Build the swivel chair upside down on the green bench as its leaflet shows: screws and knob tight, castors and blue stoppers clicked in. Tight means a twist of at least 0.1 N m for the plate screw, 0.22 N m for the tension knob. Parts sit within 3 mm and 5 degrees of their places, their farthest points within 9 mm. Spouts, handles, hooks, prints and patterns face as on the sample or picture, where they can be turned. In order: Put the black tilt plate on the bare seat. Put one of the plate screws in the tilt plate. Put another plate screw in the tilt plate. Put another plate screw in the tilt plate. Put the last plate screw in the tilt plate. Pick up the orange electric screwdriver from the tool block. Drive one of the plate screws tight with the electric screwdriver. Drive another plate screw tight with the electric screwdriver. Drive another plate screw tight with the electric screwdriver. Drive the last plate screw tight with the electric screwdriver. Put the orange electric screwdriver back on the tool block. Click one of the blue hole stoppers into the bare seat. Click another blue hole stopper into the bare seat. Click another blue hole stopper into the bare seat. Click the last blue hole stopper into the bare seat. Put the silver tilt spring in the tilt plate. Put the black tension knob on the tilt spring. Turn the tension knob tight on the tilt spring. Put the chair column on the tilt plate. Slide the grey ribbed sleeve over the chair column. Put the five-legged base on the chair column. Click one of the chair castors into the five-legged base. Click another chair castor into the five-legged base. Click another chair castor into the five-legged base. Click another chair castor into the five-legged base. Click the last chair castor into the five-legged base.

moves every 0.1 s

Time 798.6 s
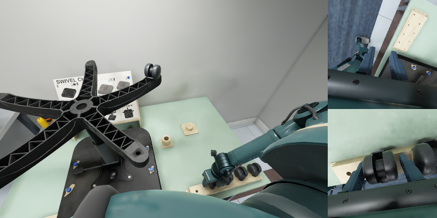C544 R558684308499600499597502523066e602567309 L374610225499600500462500592030e391514164 E478544

R500501500
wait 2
R500500500500500500460
R500500500500500500460
R501500500500500500460
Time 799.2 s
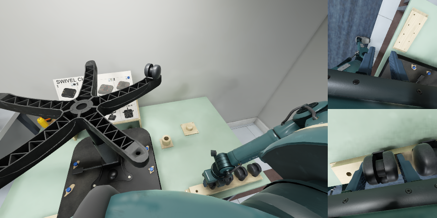C544 R558684308499600499597502523053e602567309 L374610225499600500462500592030e391514164 E478544

R501500500500500500460
R500500500500500500490
R500500500500500500490
R500497500500500500490
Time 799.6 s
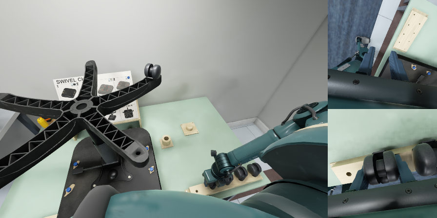C544 R558683308499600499597502523047e602567309 L374610225499600500462500592030e391514164 E478544

R500491500
R500485500
R500482501
R499473504500507500500
